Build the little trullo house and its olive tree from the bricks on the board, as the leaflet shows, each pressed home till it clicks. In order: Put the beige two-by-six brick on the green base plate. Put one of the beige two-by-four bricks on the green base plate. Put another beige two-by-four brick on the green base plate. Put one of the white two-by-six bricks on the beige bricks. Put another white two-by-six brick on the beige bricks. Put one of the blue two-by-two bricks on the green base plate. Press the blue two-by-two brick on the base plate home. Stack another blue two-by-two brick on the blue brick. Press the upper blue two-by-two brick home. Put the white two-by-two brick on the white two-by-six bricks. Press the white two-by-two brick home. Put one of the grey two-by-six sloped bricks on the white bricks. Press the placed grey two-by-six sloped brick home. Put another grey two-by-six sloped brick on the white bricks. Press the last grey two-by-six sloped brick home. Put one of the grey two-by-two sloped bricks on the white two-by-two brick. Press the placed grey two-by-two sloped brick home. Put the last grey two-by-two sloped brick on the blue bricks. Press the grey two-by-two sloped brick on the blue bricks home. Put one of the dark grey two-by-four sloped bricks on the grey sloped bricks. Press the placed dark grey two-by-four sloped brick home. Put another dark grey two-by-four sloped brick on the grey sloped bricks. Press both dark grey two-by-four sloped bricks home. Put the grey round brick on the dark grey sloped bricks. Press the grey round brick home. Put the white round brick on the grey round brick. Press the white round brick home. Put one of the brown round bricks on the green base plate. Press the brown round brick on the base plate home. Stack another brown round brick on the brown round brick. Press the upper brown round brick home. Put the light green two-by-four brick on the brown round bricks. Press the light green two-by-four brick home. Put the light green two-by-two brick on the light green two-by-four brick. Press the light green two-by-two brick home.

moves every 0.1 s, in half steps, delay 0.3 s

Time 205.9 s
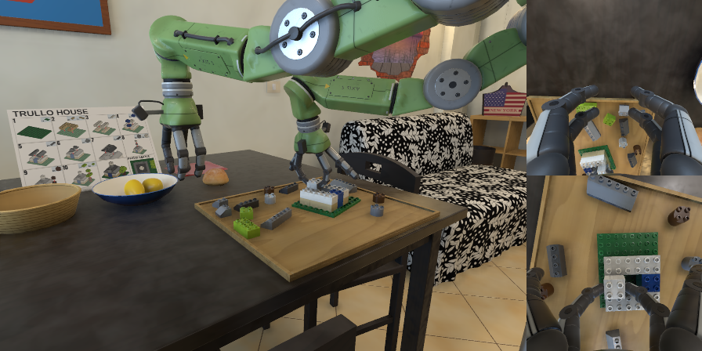C515 R536558452521596520575497434126t518402631i518604628m482522647r482478646e593497409 L455539407500600500444500583045t518530647i518470647m482469646r482530647e516483360

R502502499498500501500
R504504502495500507500
R504506502492500509500
R505506503491500508500
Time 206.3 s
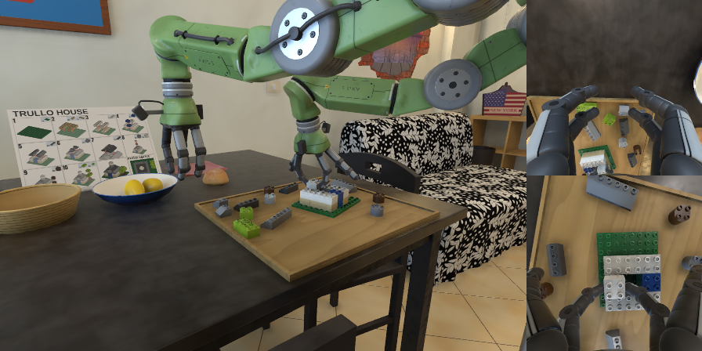C515 R536558452521596519575497434126t518402631i518604628m482522647r482478646e593497409 L455539407500600500444500583045t518530647i518470647m482469646r482530647e516483360

R505506503491500508500
hold
hold
R502500499
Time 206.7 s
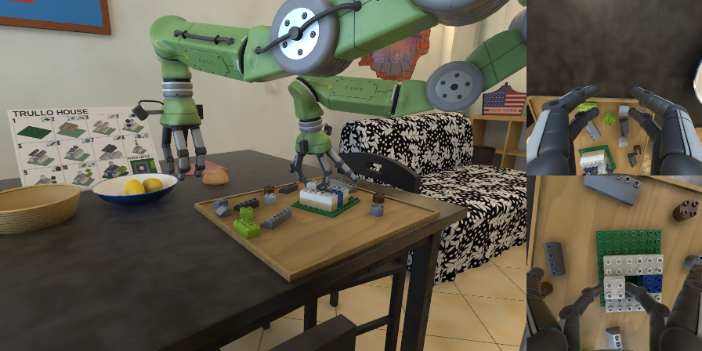C515 R536560453515598513575497434126t518402631i518604628m482522647r482478646e596498410 L455539407500600500444500583045t518530647i518470647m482469646r482530647e516483360

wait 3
R503504500
R501508502
R500506500
R500504500
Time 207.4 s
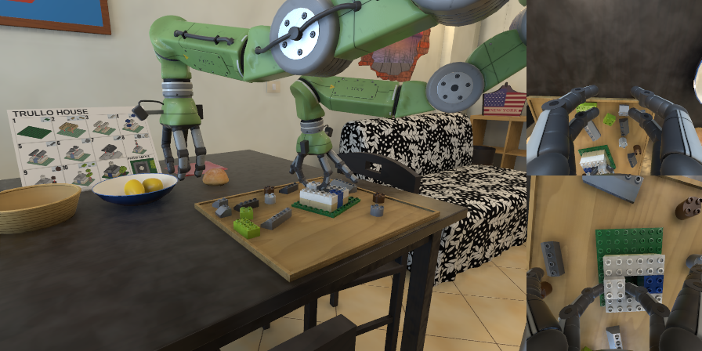C515 R536560453515598513575497434126t518402631i518604628m482522647r482478646e596498410 L455539407500600500444500583045t518530647i518470647m482469646r482530647e516483360

hold
R502502499
R503502497
R503504497
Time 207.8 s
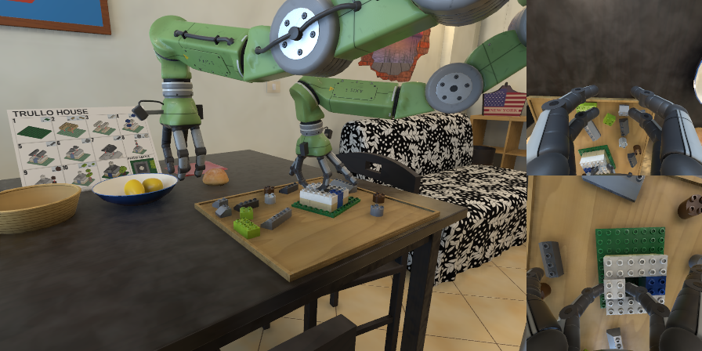C515 R536562453515598513575497434126t518402631i518604628m482522647r482478646e595499410 L455539407500600500444500583045t518530647i518470647m482469646r482530647e516483360

hold
hold
hold
Rt500506506m500513500r500487500
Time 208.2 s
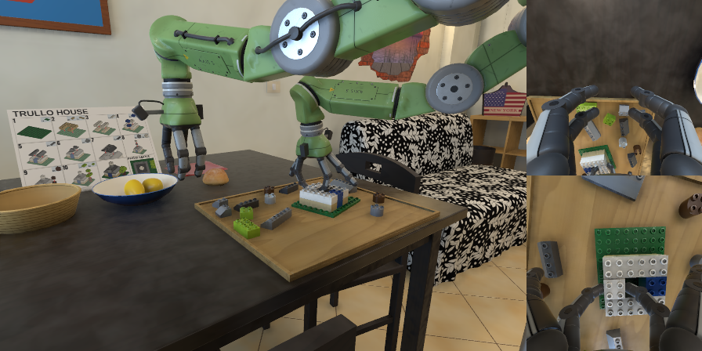C515 R536562453514598513575497434126t518402631i518604628m482522647r482479646e596499410 L455539407500600500444500583045t518530647i518470647m482469646r482530647e516483360

Rt500499500
Rt500499499m500513500r500488499
Rt500496496m500508500r500491500
Rm500501500r500498500
R503498500t500500499m500498500r500501501
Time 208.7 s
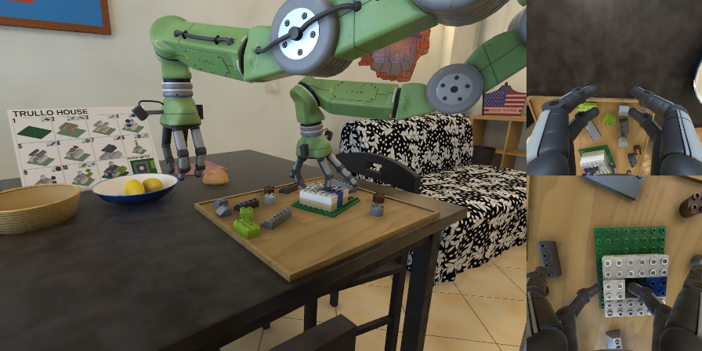C515 R536563453515598513575497434126t518404633i518604628m482531647r482469646e596499410 L455539407500600500444500583045t518530647i518470647m482469646r482530647e516483360

Rm500497500
Rm500498500
hold
Rt500500501
hold
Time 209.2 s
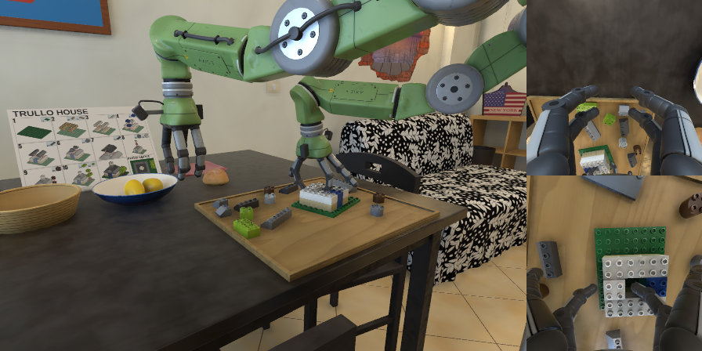C515 R536563453515598513575497434126t518402630i518604628m482533647r482467647e596499410 L455539407500600500444500583045t518530647i518470647m482469646r482530647e516483360

hold
R502494499
R502490499
R502486499t500499499
R503482500
R503476500
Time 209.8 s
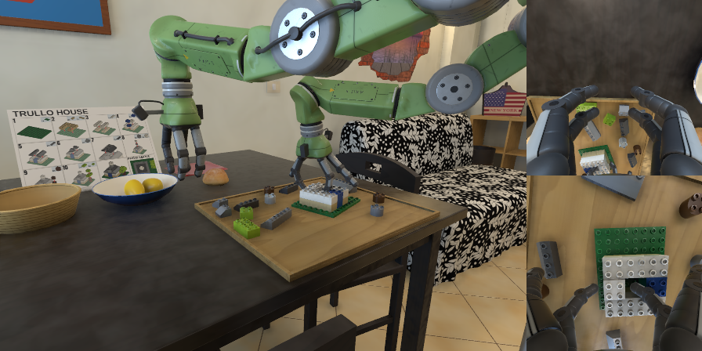C515 R536562453515598513575497434126t518402631i518604628m482533647r482467647e596499410 L455539407500600500444500583045t518530647i518470647m482469646r482530647e516483360

R503476500
R503484497501498502500
R503492497503498503500t500501500
R504498499503500503500
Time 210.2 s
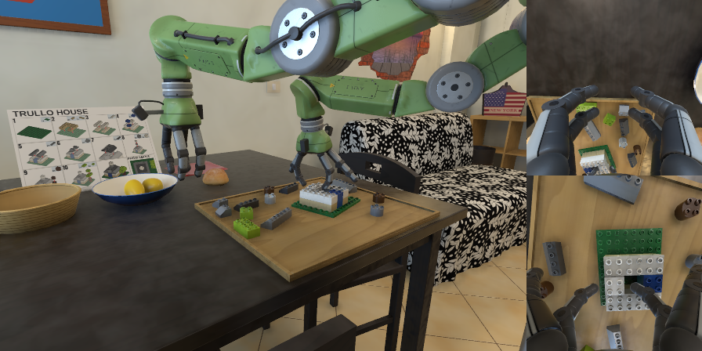C515 R536559453514598513575497434126t518401631i518604628m482533647r482467647e596498410 L455539407500600500444500583045t518530647i518470647m482469646r482530647e516483360

hold
R503500500501500502500
hold
hold
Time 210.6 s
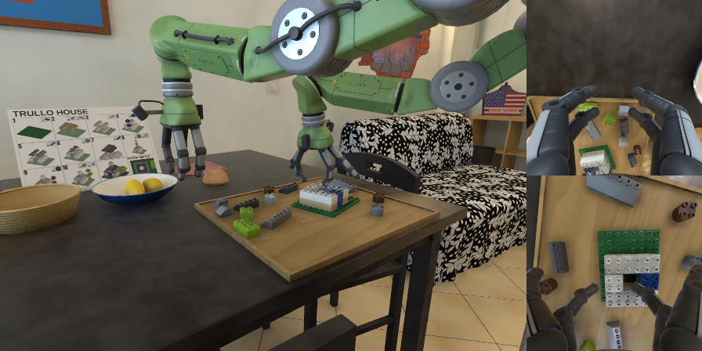C515 R536557453513598514576500435126t518402631i518604628m482533647r482467647e597498409 L455539407500600500444500583045t518530647i518470647m482469646r482530647e516483360

hold
Rm500488501r500512501
Rm500490502r500509502
Rm500490502r500510502
Rm500488500r500512500
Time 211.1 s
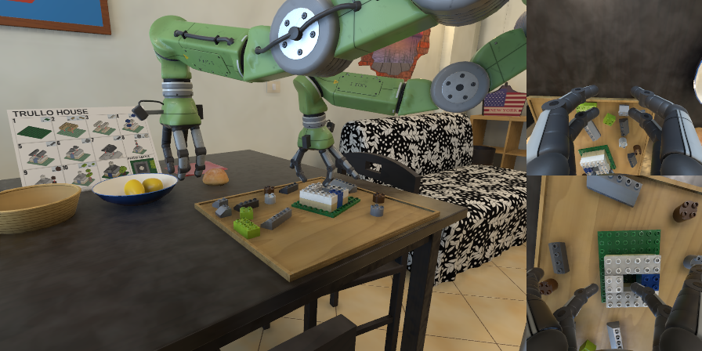C515 R536557453512598515576500435126t518402631i518604628m482532647r482467647e598498409 L455539407500600500444500583045t518530647i518470647m482469646r482530647e516483360

Rm500486498r500513499
Rm500487498r500514498
hold
hold
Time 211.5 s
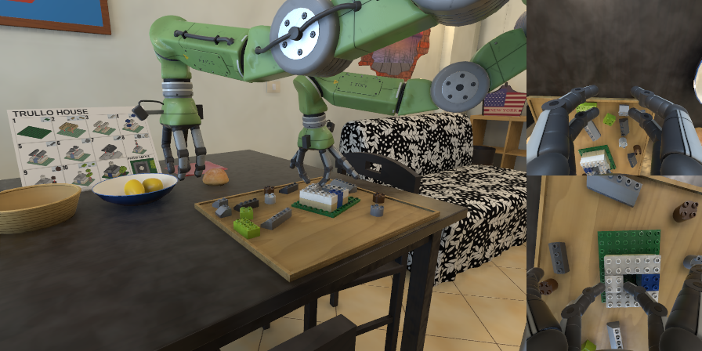C515 R536557453512598515576500435126t518402631i518604628m482519648r482480648e598498409 L455539407500600500444500583045t518530647i518470647m482469646r482530647e516483360

hold
R502502499
R502506499
R502508499
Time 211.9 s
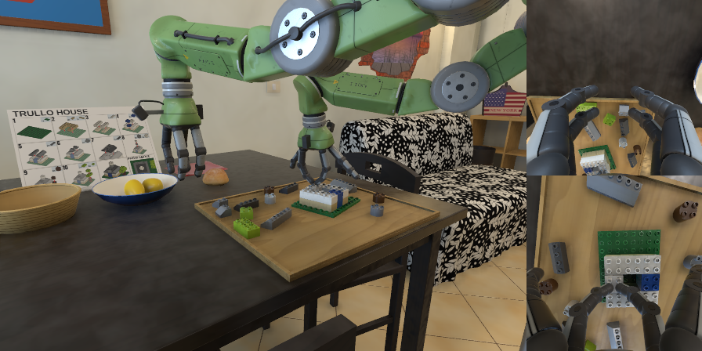C515 R536557453512598515576500435126t518402631i518604628m482509647r482491647e598498409 L455539407500600500444500583045t518530647i518470647m482469646r482530647e516483360

R502512499
R502520499m500499500
R502528499m500499501
R503530497
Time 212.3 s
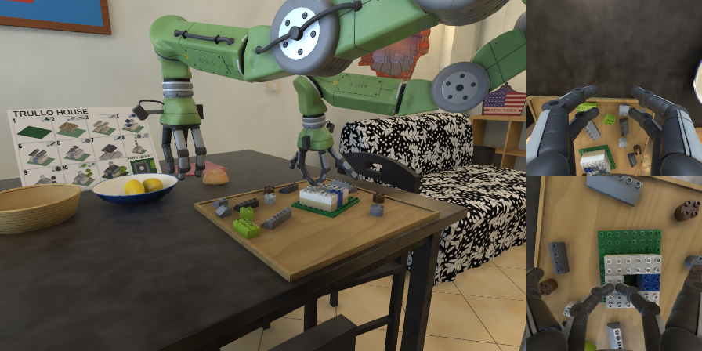C515 R536557453512598515576501435126t518402631i518604628m482508646r482492646e597498409 L456539407500600501444500583045t518530647i518470647m482469646r482530647e516483360

R506534495m500501503r500496503
R508534494r500495504
R508532494497500497500
R506526495
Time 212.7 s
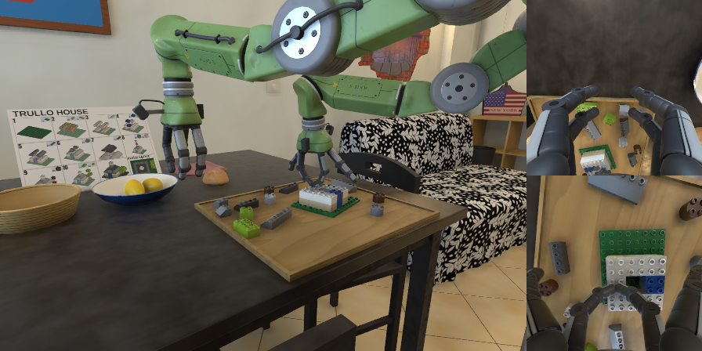C515 R535559453511598515576502435126t518402631i518604628m482507645r482495644e597499409 L456539407500600501444499583045t518530647i518470647m482469646r482530647e516483360

R506518495
R506508495
R506498495
R506484495m500503500r500497502
